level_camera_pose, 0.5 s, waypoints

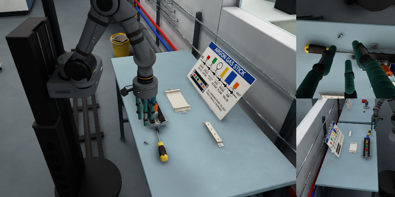R -11 712 824, 0 100 -2, -87 1 50, 42. Base. Camera 846, 0 59 81, 100 0 0
R497678456500600498413501550042 B500500500

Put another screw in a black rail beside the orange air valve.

R494702452500600500414500551042
